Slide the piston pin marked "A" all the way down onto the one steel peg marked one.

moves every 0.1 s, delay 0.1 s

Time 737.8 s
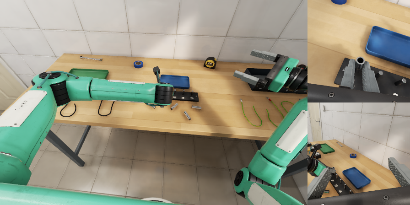C548 R576572362429508570567474570110e585644279 L502628390493560580600500508014e414583338

hold
hold
L499501499500500500517
hold
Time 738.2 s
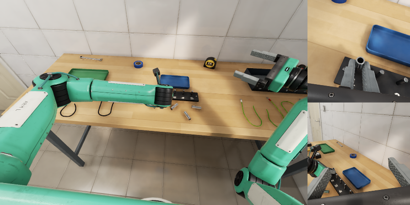C548 R576572362429508570567474570110e585644279 L502629390493559580600500508017e414583338

hold
hold
L500497498500500500505
L500494495
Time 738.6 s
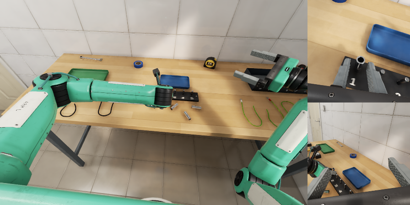C548 R576572362429508570567474570110e585644279 L502629390493559580600500508031e414583338

L500487489500500500519
L501477483e501478505
L501467479500500500527e503466507
L502459476e502466506
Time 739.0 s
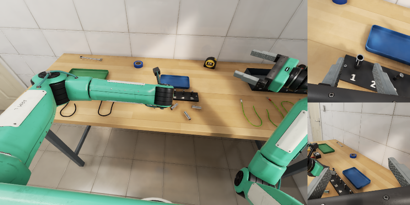C548 R576571362429508570567474570110e585644279 L503622385493559580600500508065e415575340

L501459477499500500534e502468504
L501463482e504465503
Re499499499 L500473488e504468502
Le503483501
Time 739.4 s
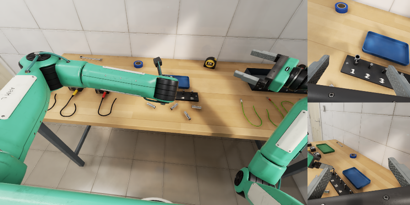C548 R576573362429507570567474570110e585645279 L503608377494560580600500508110e415562341

L499498498
hold
hold
hold
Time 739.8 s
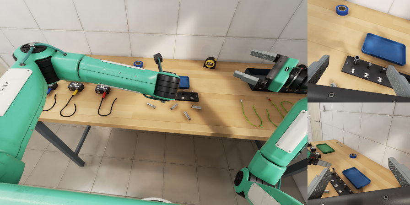C548 R576572362429508570567474570110e585644279 L503605376493560580600500508110e415560341

hold
L500499499
hold
hold
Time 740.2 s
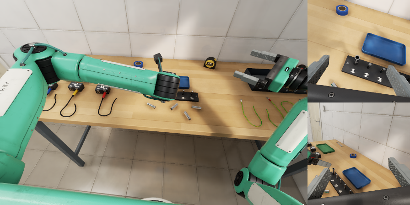C548 R576572362429508570567474570110e585644279 L503605376493560580600500508110e416560341

hold
hold
hold
hold
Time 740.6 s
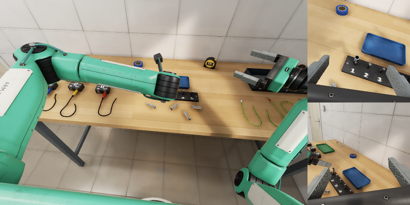C548 R576572362429508570567474570110e585644279 L503605376493560580600500508110e416560341

done
